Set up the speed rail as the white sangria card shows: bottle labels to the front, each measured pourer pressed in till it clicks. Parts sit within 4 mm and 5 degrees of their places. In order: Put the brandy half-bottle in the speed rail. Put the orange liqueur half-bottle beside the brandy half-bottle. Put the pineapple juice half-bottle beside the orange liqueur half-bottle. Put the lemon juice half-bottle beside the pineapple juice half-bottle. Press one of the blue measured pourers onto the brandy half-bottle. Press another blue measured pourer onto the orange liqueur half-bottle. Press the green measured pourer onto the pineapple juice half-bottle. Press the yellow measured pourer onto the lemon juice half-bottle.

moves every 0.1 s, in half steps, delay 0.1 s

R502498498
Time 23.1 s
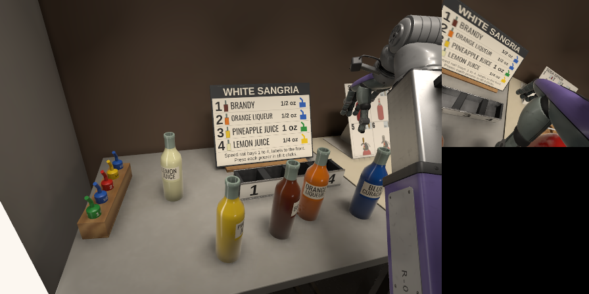C527 R588551396500600500512500599093t515490622i521603619m504605623r487605619l472601598e585517350

hold
Ri501500500r500493502l500498501
Ri502500500m501500500r500464501l501481507
Rm502500500r501442485l504457503
Rm502500500r503440464l509440482
Ri501500500r504463462l509453467
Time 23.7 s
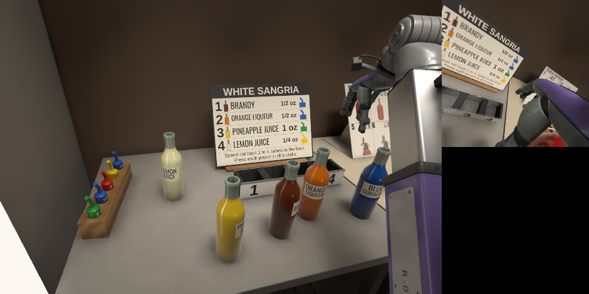C527 R588550396500600500512500599093t515490622i523603619m505605623r487569620l473580605e585517350

Rr503485473
Rr501498490l502495488
Rr500499495l502499498
Rl501499498 B502495500
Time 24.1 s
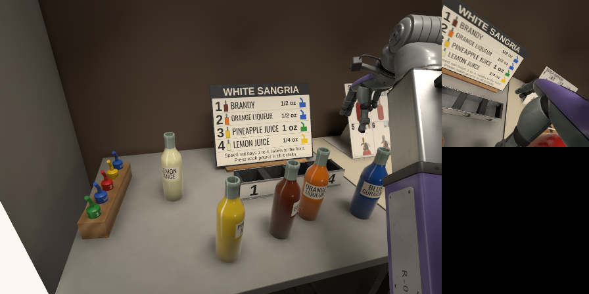C527 R588550396500600500512500599093t515490622i524603619m506605623r491532581l481533574e585517350

Rr500499497 B506483500
B512469500
Rl501500498 B515460500
B515461501
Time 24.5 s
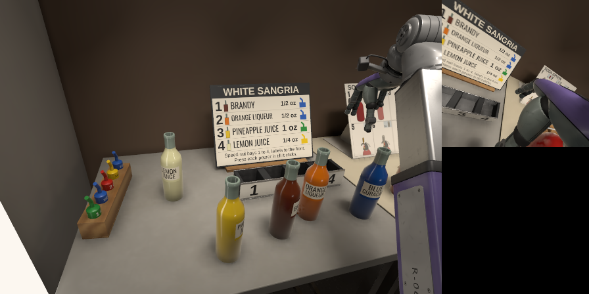C527 R595550398500600500512500599093t515490622i524603619m506605623r491531579l481532572e592517352

B511470501
R496498499l501500500 B506485500
hold
hold
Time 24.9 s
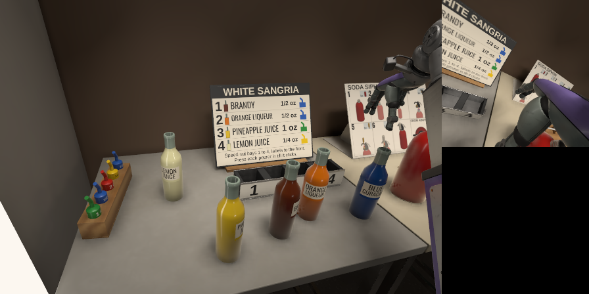C527 R608551401500600500512500599093t515490622i524603619m506605623r491531578l481532571e604517355

hold
hold
hold
hold
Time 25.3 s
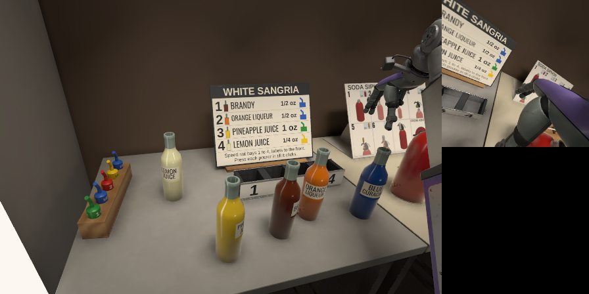C527 R608550401500600500512500599093t515490622i524603619m506605623r491531578l481532571e604517355

R488500490500492500500t500502500i500499500m500499500
R471502479500484500500t500505500i500496501m500495500
R450502468500472500500t500508500i500493502m500492500
R437502462500466500500t500510500i500491503m500490500
R428502458500462502500t500510500i500491503m500489500
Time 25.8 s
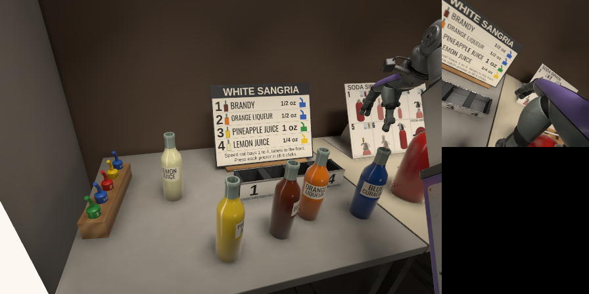C527 R603551398500600500502500600090t515495622i524599620m506600623r491531578l481532571e602518352

R425502454500460502500t500511500i500491502m500489500
R425502453500458502500t500511500i500491501m500489500
R427504452498458500500t500509500i500491500m500494500
R429506454498458500500t500507500i500496500m500495500
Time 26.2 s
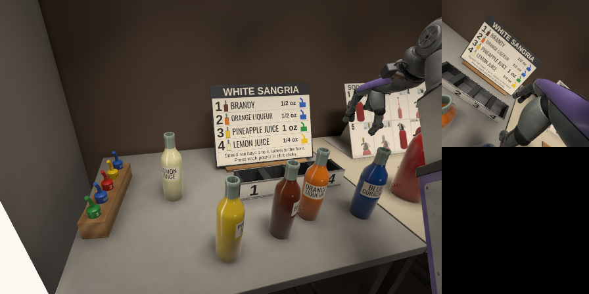C527 R589551390500600501477499597064t515508622i524587623m506586623r491531578l481532571e596519346

R429506452498458500500i500497500m500496500
R427504452500458502500t500498500i500498500l501500500
R427504452498458502500t501510498i499490499m500491498r500499497l501500497
R425504454498458502500t500498500i500499500m500499500r500500499l501500500
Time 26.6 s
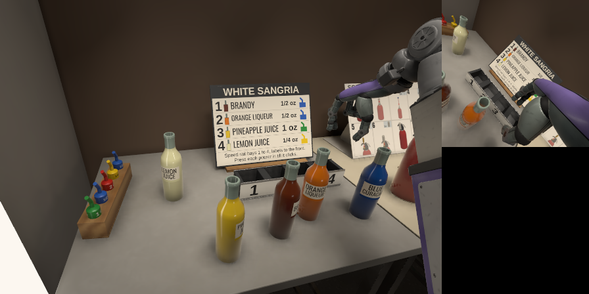C527 R575553381501600501451500587052t515514622i524582623m506581623r491531578l482532571e590520341

R425504456498458502500t500499500i500499500m501500500
R423502457498458502500i500503501m500504501r500500501
R423502457498458502500i500502500
R423500457498458500500i500501500
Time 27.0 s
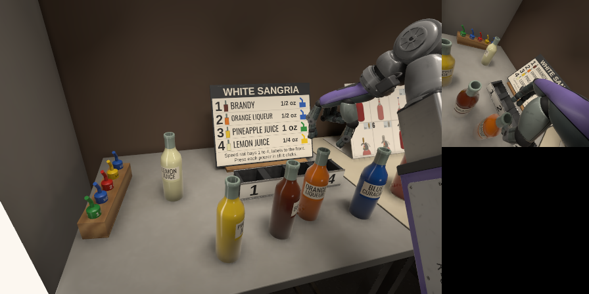C527 R560554372500600500429500571049t515515622i524579623m507579623r491531578l482532570e582522338

R425502456500458500500
R436504458500462502500
R451506459498468502500
R468506466498478502500
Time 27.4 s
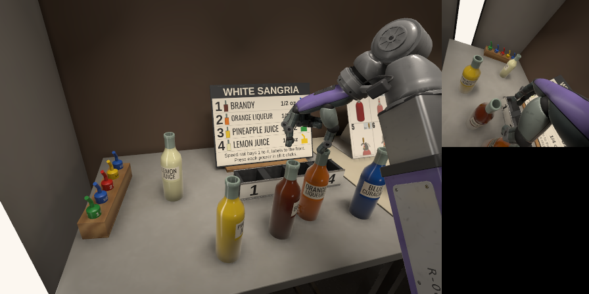C527 R546554364501600501413500549051t515515622i523580623m506580623r491531578l482532570e574522336

R481506475498484502500
R490504484
R496502491498494500500
R501500496500498500500
